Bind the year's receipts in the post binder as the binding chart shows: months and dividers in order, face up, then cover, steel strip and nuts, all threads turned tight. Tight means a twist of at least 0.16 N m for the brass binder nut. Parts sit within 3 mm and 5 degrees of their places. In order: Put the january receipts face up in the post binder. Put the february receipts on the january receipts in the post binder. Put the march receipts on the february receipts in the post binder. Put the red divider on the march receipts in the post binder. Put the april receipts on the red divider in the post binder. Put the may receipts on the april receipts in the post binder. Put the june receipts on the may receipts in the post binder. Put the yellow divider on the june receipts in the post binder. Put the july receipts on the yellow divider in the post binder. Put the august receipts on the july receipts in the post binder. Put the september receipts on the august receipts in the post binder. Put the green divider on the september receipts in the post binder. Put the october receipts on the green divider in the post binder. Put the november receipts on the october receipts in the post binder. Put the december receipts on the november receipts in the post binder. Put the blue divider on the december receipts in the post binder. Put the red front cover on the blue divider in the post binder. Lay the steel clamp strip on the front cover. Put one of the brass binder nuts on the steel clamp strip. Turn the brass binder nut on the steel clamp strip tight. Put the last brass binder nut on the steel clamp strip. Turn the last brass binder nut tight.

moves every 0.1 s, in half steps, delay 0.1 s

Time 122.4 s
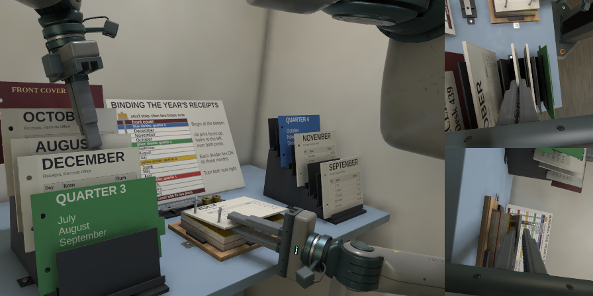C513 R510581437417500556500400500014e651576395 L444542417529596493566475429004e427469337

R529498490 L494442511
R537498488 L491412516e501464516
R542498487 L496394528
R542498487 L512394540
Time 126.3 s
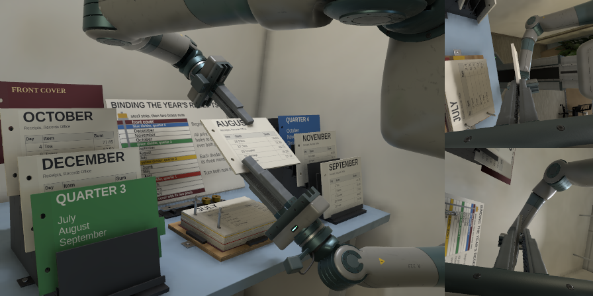C513 R513547434429445543538418458013e645578422 L518533466567557452539418458004e453482417

hold
R503498500501500501486
hold
hold
R503498497
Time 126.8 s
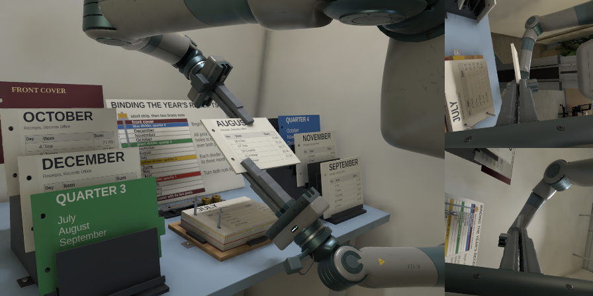C513 R513548434429444542539418458003e645578422 L518533466567557452539418458004e453482416

hold
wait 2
L501498499500500500510
hold
hold
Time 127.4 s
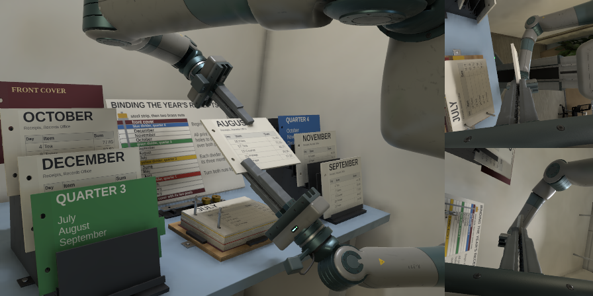C513 R513548434429444542539418458003e645578422 L518533466567556452539418458004e453483416

L501498499
L499494501
L483478520
R500500500499500499500 L465460539e524470530
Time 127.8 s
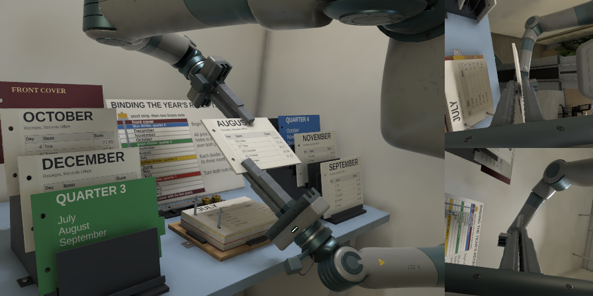C513 R514548434429444542539418458003e645578422 L517533467567556452539418458014e453483417

R500510503493500493500 L462454545501500501500e528468534
R498522504485500486500 L468464534505500503500
R495538507477500478500 L486488496516498509500
R493550507470500473500 L499510457527494516500
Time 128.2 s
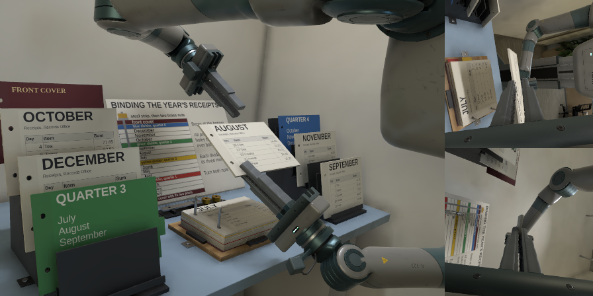C513 R513550435426450545535414462003e646578420 L511526473567558453540419457014e456478421

R493556507468500470500 L507526421536490519500
R493556507466500468500e522494399 L513530400539490519500
R494558508466500468500e515488382 L516534389539490519500
R494560508466500468500e503480366 L518536385537492518500
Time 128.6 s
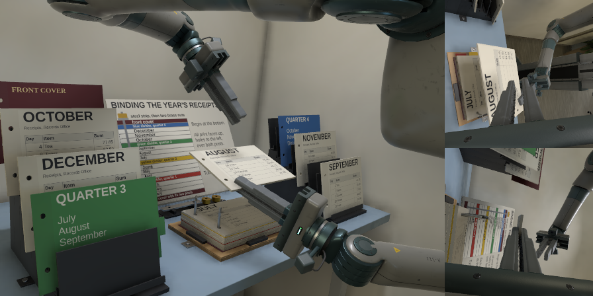C513 R511560436419474553518404480003e650577407 L512531461561573470550434444014e443474405

R497554505469500471500e490474366 L519536383536492516500
R500544503474500475500 L519536386533492516500
R501526501484502485500 L515524414523494511500
L511512452
